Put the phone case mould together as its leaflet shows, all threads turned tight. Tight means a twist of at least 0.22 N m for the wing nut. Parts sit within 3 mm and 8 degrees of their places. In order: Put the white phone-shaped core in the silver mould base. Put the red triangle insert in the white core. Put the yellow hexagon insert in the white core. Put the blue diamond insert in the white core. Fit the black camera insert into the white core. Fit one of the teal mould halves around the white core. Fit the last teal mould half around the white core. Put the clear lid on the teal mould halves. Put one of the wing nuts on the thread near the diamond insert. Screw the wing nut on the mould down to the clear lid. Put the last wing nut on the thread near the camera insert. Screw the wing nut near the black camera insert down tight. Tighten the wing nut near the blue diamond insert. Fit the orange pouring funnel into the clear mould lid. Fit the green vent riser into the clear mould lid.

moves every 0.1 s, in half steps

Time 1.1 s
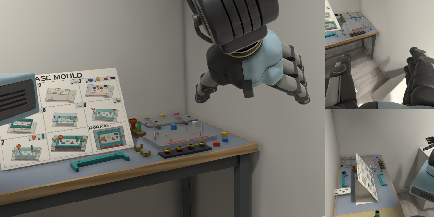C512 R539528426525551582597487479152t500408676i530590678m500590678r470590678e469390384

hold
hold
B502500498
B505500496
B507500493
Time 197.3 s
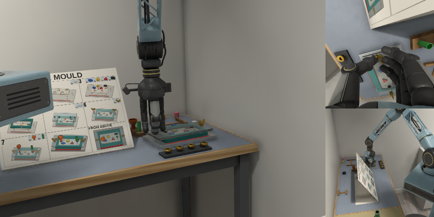C512 R487583571500600500494500600010t500483675i530512676m500517678r470511676e486427494

R498498504500606500500t500512495i500497499m500492497r500498499
R498498504500608500500t500512495m500491497r500498499e453480530
R499498503502608499500t500513494m500491497r500498499
R501498502500608500500t500513495i500498500m500490497r500498500
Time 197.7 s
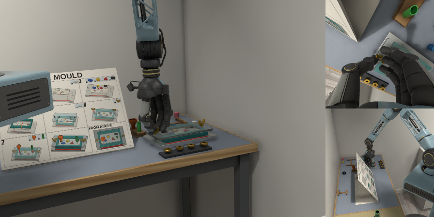C512 R487583571500600500556500583009t500485675i530510675m500517678r470510675e477423500

R501496502499608498500t500512495e453486530
R501498502499608498500t500510496i500499500
R501498502499608498500t500509497
R501498502502602499500t500507498i500502501m500492498r500501501
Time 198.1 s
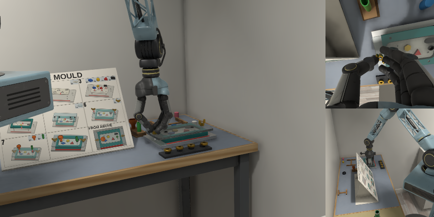C512 R487583572500600500599500513009t500486675i530508675m500518678r470508675e467420506

R503498501502592499500t500505498r500502501
R503498501500578500500t500503499i500504502m500493498r500503501
R502498499500568500500t500503499m500494498r500503501
R502498499500558500500t500502499i500503501m500495498r500503501e477498512
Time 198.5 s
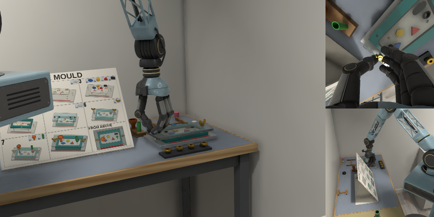C512 R487583572500600500591500457011t500484676i530511677m500518679r470511677e460419510

R502498499499548498500t500501500r500503501
R502500499499532498500i500502501
R499498498500516500500
Rt500503499i500501500
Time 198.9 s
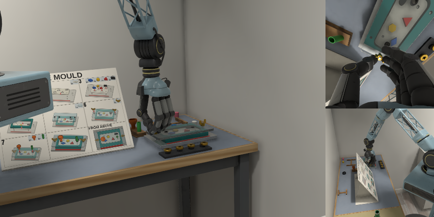C512 R487583572500600500578500438012t500482676i530514678m500518679r470513677e457419512

R501500497
hold
hold
Rt500504498
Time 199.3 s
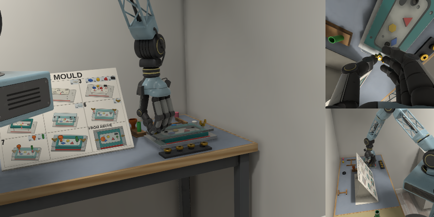C512 R487583572500600500578500438012t500482676i530514677m500518679r470513677e457419512

Ri500499500
hold
Rt500506498m500494498r500499500
Rt500507498i500498500m500493498
Ri500499499r500498499
hold
Rt500505498m500494498r500499500
Rt500504499i500501501r500501501
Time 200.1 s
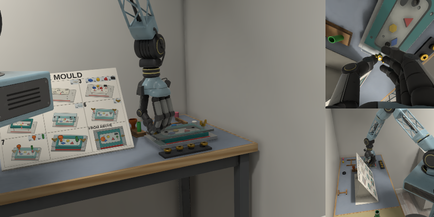C512 R487583572500600500578500438011t500483676i530512677m500518679r470512677e457419512

hold
Rr500501500
Rt500502499m500497499
Rt500500499i500499499m500501500r500499500
Rt500499500i500500499r500500499
Ri500501499m500501500r500501500
Rt500499500i500502500m500501500r500502500
Rt500498500i500502500m500502500r500503500
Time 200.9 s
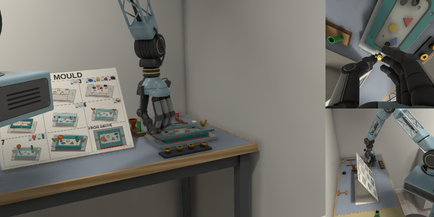C512 R487583571500600500578500437016t500481676i530514677m500520679r470514677e457419512

Rr500502500
hold
R500500500500474500500
R500500500500434500500
R500498500500428500500e535500480
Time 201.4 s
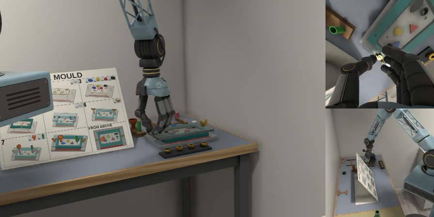C512 R487583572500600500589500454018t500480676i530515677m500521679r470515677e459419511

R500492500500460500500i500502501m500498500r500502501
R499482503500488500500i500503501m500497499r500503501
R500474504500496500500
R507464515502490503500t500497500i500505501m500502500r500505501
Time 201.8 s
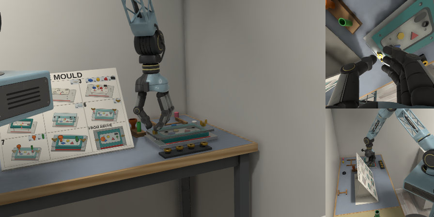C512 R487579572500600500596500472016t500480676i530517677m500519678r470517678e461417508

R514458529504480509500t500493500i500508501m500506500r500508501
R522456553507464515500t500490500i500511500m500510500r500511500
R525458572512450519500t500488500i500512500m500511500r500512500
R522464583517440520500t500489500i500510500m500510500r500510500
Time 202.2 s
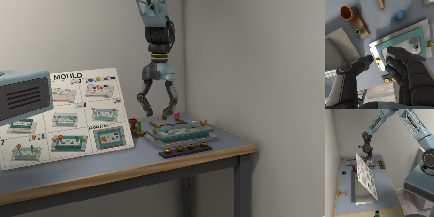C512 R491570584490599505599510500037t500469676i530529678m500529678r470529678e470419503

R514470581520436520500t500493500i500507500e589560469
R498482575525436520500
R484492567526436519500
R471502562531438518500
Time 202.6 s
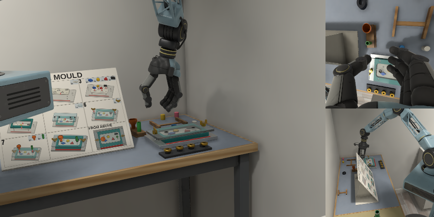C512 R490566599473596512587518546046t500464676i530534678m500534678r470534679e486431498

R460508556532438517500
R448514548536440515500
R432522542537440514500
R422526531538446511500e547574484
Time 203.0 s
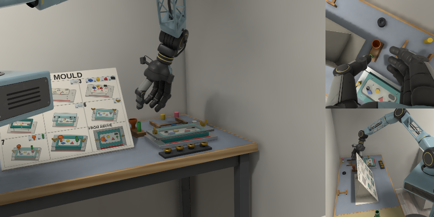C512 R478569608458588519558510581047t500464676i530534678m500534678r470534679e496446496

R422528524535452511500e542574485
R436522515529464508500
R454516510520476506500
R475508506512488504500
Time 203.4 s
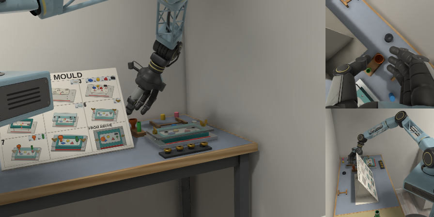C512 R467573612449582524538497592047t500464676i530534678m500534678r470534679e502457494

R489504502
hold
R497500499500500500500
R499500498
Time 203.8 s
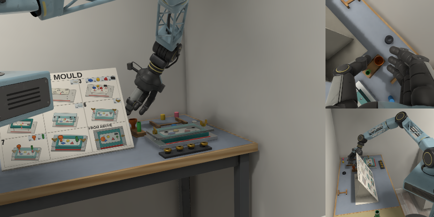C512 R466573612448582525537496593047t500464676i530534678m500534678r470534679e503459494

hold
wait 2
R500508500
R500516500
R500530500
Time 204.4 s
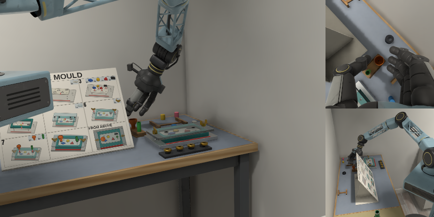C512 R466574612448582525537496593047t500464676i530534678m500534678r470534679e503460494

R502540499
R501544497
R502536499
R500524500
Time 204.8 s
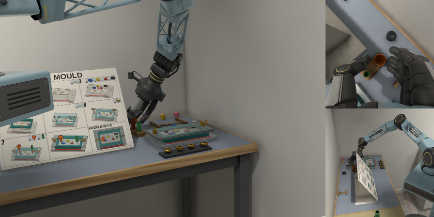C512 R466581611448582524537496593047t500464676i530534678m500534678r470534679e504465495

R500514500
R500506500
hold
hold
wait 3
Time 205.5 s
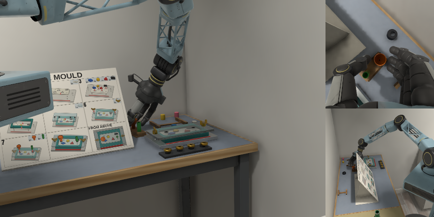C512 R466584611448582525537496593047t500464676i530534678m500534678r470534679e504466496

hold
Rt500504500i500497500m500496500r500496500
Rt500508500i500493500m500492500r500492500
Rt500511500i500490500m500489500r500489500
Rt500506499i500490500m500494499r500494499
Rt500506499i500495500m500494499r500495499
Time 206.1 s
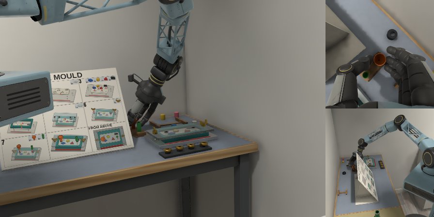C512 R466584611448582525537496593031t500472676i530525678m500526679r470524678e504466496

Rt500502500i500501500m500498500r500499500
Rt500507498i500500499m500495499r500497499
Rt500512496i500496499m500492498r500495499
Rt500515495i500494498m500490497r500493498
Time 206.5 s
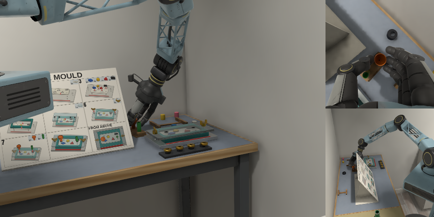C512 R466584611448582525537496593029t500474676i530523677m500526679r470521677e504466496

hold
Ri500496499m500486496r500496499
hold
R500498500t500510497m500484496
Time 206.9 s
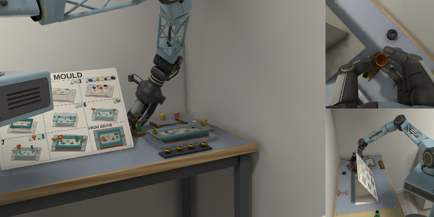C512 R466584611448582525537496593028t500477675i530517676m500528679r470515676e504466496

R500496500t500509497
R500488500m500486496
R500480500t500508498i500501501m500488497r500501501
R500474500t500507498
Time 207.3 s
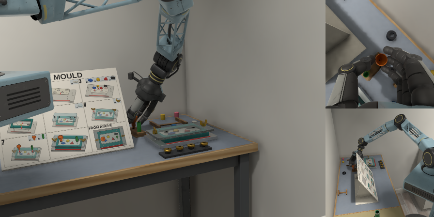C512 R466581611448582525537496593028t500477675i530518676m500528679r470516676e504464495

R502470499500502500500t500506498i500502500
R514466496497506499500t500505498i500501500m500489497r500501500
R531460492495514496500i500502500m500490497r500501500
R551460486493526493500t500504499m500488497
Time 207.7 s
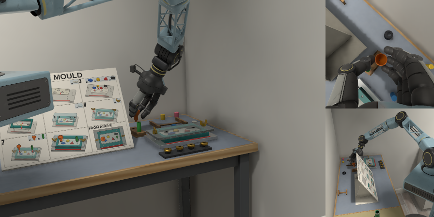C512 R470574611451583526543497590028t500476675i530519677m500528679r470517677e503458494

R569458482492536491500t500506498m500488497e496430467
R578460474492546491500t500507498i500499500m500487497
R580466465493550493500t500508498r500499500
R571476455495554492500
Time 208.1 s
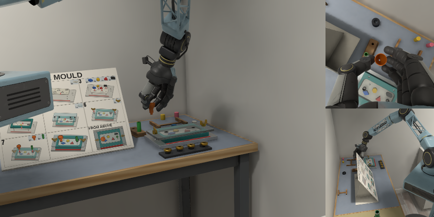C512 R486567605466587535569498572028t500475676i530519677m500527679r470517677e502443487

R560486445496556493500
R549492435498558494500t500507498m500490497
R542498428502558496500t500506498i500501500r500501500
R530504421505558497500t500505498m500491497r500502500
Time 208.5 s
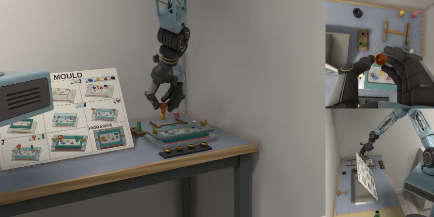C512 R496566592485588545592496539028t500475676i530519677m500527679r470517677e496426480

R517512415508556497500i500502501m500491498
R504518410509554499500t500505499
R493524407512550500500t500507498i500500501m500489497r500499500
R488526415511544502500t500508498i500499500m500488497
